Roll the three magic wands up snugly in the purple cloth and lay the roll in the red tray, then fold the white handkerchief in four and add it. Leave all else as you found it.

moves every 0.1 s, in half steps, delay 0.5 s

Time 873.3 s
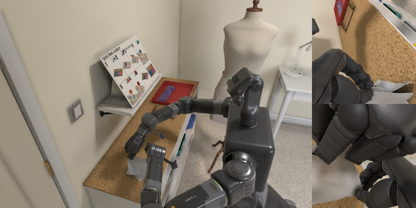C533 R461711447454587515467500405000t518539624i523558624m507549627r490543556l478542551e543679515 L486711438454588516467500405000t515467623i523455624m506455625r490457556l478458551e493665331

R530466552499490494500 L531470556500492498500
R519478532 L521480536500494498500
R508488515
R502496501 L504496501
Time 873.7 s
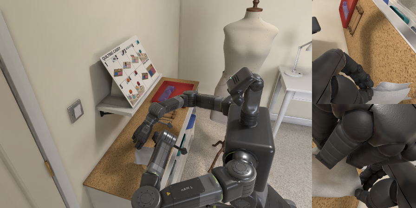C533 R471702456453587513473500404000t517539624i523558624m507549626r490543556l478542551e550674526 L496701450454588513473500404000t516467623i523455624m506455625r490457556l478458551e488661344

hold
L501498498
hold
hold
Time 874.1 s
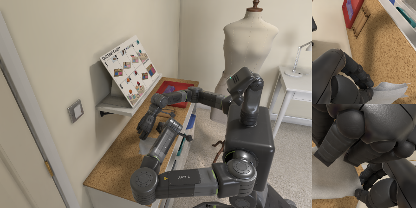C533 R476696465454588510478500402000t517539624i523558624m507549626r490543556l478542551e557671533 L501696460454588510478500402000t516467623i523455624m506455625r490457556l478458551e486658359

hold
R500498498
hold
hold
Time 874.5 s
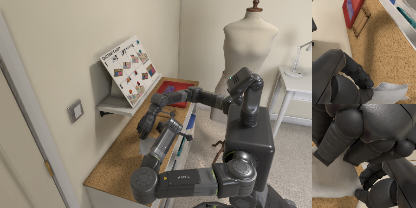C533 R476696465454588510478500402000t517539624i523558624m507549626r490543556l478542551e557671533 L501696460454588510478500402000t516467623i523455624m506455625r490457556l478458551e486658360

hold
hold
hold
Le500512502
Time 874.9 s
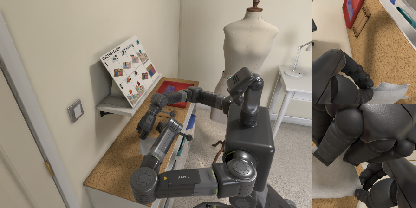C533 R475696465455588510478500402000t517539624i523558624m507549626r490543556l478542551e557671533 L501696460454588510478500402000t516467623i523455624m506455625r490457556l478458551e486658360

Le501540506
Le504566509
Le510576514
Le515576517
Le518576520
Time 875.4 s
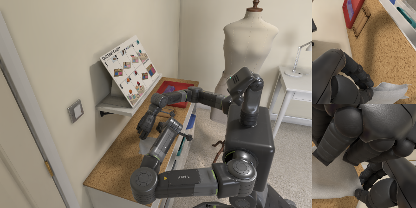C533 R475696465454588510478500402000t517539624i523558624m507549626r490543556l478542551e557671533 L501696460454588510478500402000t516467623i523455624m506455625r490457556l478458551e486658360

Le520574522
hold
Le506522509
hold
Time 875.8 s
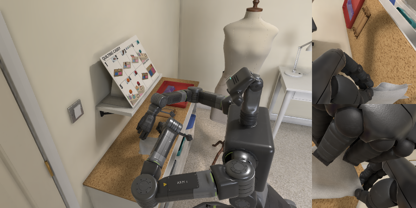C533 R475696465454588510478500402000t517539624i523558624m507549626r490543556l478542551e557671533 L501696460455588510478500402000t516467623i523455624m506455625r490457556l478458551e487672362

hold
hold
hold
Re499508496
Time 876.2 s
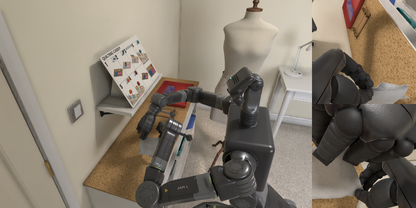C533 R475696466454588510478500402000t517539624i523558624m507549626r490543556l478542551e557671533 L501696460454588510478500402000t516467623i523455624m506455625r490457556l478458551e490682365

R501498498e497536486
Re494560475
Re489572466
Re490572459
Re488572453
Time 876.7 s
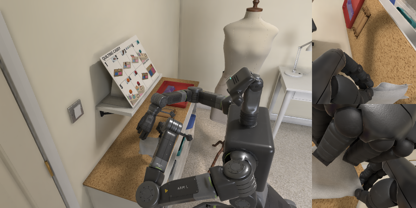C533 R475696466454588510478500402000t517539624i523558624m507549626r490543556l478542551e557672533 L501696460454588510478500402000t516467623i523455624m506455625r490457556l478458551e490682365

Re487566448
Re487564441
Re486560436
Re484556430
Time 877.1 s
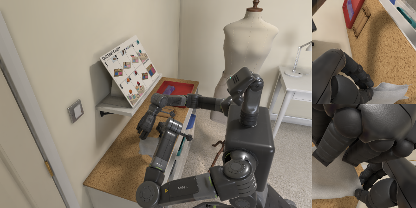C533 R475696465454588510478499402000t517539624i523558624m507549626r490543556l478542551e556681529 L501696460454588510478500402000t516467623i523455624m506455625r490457556l478458551e490682365

Re486546436
hold
R502498500
hold
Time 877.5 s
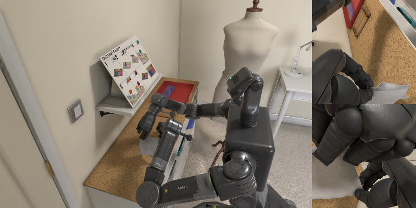C533 R475696465454589509478499402000t517539624i523558624m507549626r490543556l478542551e554694519 L501696460454588510478500402000t516467623i523455624m506455625r490457556l478458551e490682365

hold
hold
hold
hold
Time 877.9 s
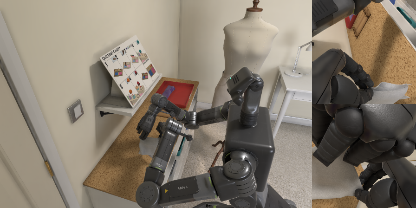C533 R475696465455589510478500402000t517539624i523558624m507549626r490543556l478542551e552703507 L501696460454588510478500402000t516467623i523455624m506455625r490457556l478458551e490682365

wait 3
B502496497
B505489492
B510479485
B514469477
B518460471
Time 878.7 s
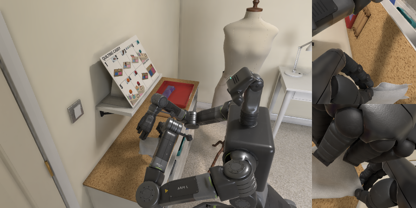C533 R475696465454588510478500402000t517539624i523558624m507549626r490543556l478542551e552703508 L501696460454588510478500402000t516467623i523455624m506455625r490457556l478458551e490682365

B520452465
B523445461
B525441457
B527437454
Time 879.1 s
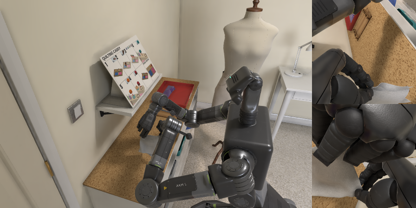C533 R476696474455588512475500403000t517539624i523558624m507549626r490543556l478542551e555703518 L502696468455588512475501403000t516467623i523455624m506455625r490457556l478458551e488682378

B528434452
B528435452
B527435453
B526437454
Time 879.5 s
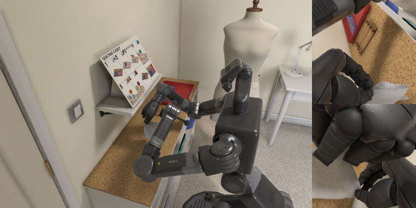C533 R481696504456589515467500406000t517539624i523558624m507549626r490543556l478542551e562703537 L506696496456588516467500406000t516467623i523455624m506455625r490457556l478458551e485682403

B524442458
B522448462
B520454466
B517463472
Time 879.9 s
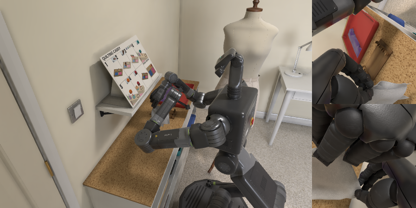C533 R494696547458589521455500411000t517539624i523558624m507549626r490543556l478542551e578703569 L517696536458588521455500411000t516467623i523455624m506455625r490457556l478458551e483682447

B513472479
B509481487
B504491494
hold
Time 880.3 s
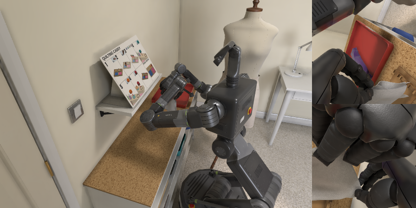C533 R511696585461588526444499417000t517539624i523558624m507549626r490543556l478542551e597703596 L533696571461588526444500417000t516467623i523455624m506455625r490457556l478458551e488682486

hold
hold
hold
hold
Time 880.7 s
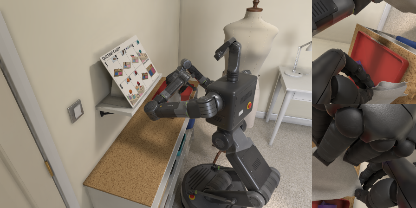C533 R521696604463589528439499421000t518539624i523558624m507549626r490543556l478542551e608703610 L542696588463588528439500421000t515467623i523455624m506455625r490457556l478458551e492682507

hold
hold
hold
hold
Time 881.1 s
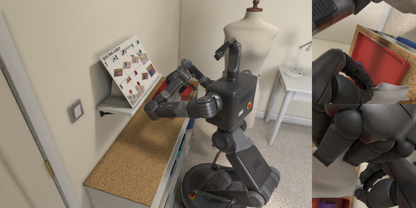C533 R521696604463588529439500421000t518539624i523558624m507549627r490543556l478542551e608703610 L542696588463588529439500421000t515467623i523455624m506455625r490457556l478458551e492682508

hold
hold
hold
hold
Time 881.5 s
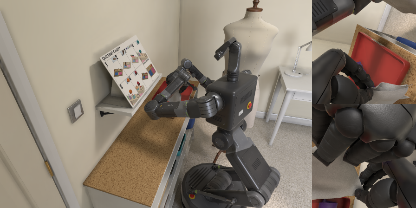C533 R522696605463588528438500421000t518539624i523558624m507549627r490543556l478542551e608703610 L542696589463588529439500421000t515467623i523455624m506455625r490457556l478458551e492682508

hold
hold
R500500508500492498500 L503500514500492498500
R501502518497482495500 L508502531497482497500
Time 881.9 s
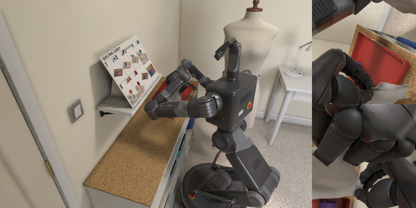C533 R522696605463588529438500421000t518539624i523558624m507549627r490543556l478542551e608703610 L542696589463588529439500421000t515467623i523455624m506455625r490457556l478458551e492682508

R500510531496474493500 L513508550496474493500
R502518539494470491500 L516516562494470491500
R504532542493472489500 L518530564493472489500
R511542543495478489500 L519540557495478489500
R515550544495486489500 L521548550498486490500
R518548547498492490500 L520548548498492492500
R520540553498496492500 L521542552499496494500
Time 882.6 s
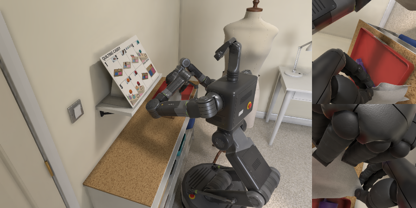C533 R521697608463590523447500415000t517539624i523558624m507549627r490543556l478542551e608701612 L543697594463590524447500415000t516467623i523455624m506455625r490457556l478458551e495682514

R520534557 L521538559499498494500
R520532557499500496500 L521534559499500494500
R520536555 L522534556
R520538553499500496500 L521538552e526488531
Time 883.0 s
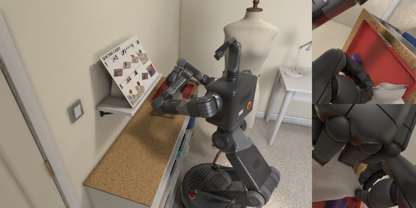C533 R523706616467593514461500408000t518539624i523558624m507549627r490543556l478542551e608698614 L547705606467593514461500408000t516467623i523455624m506455625r490457556l478458551e503686523

R518542547 L520542548501500498500e518470529
R518542545 L516544546e514462530
R515544544 L515544544e520466530
R517542541501502498500 L515544542501502498500e526474529
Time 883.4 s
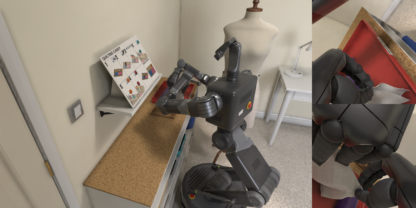C533 R527714627470595512462500407000t518539624i523558624m507549627r490543556l478542551e610696616 L551713617470595511463499407000t516467623i523455624m506455625r490457556l478458551e510688529

R514538538 L514538540e532480527
R513534534500500498500 L513534536501500498500e535492524
R512532530 L512532532500500498500
R511526526500500498500 L511528528499500496500
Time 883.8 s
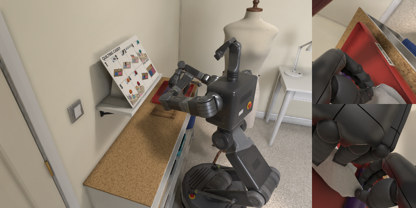C533 R530722638472595511463500407000t518539624i523558624m507549627r490543556l478542551e611695617 L555722628472595511463499407000t516467623i523455624m506455625r490457556l478458551e515684535

R510522524 L510524524
R505514513501500498500 L505514513
hold
L500498498
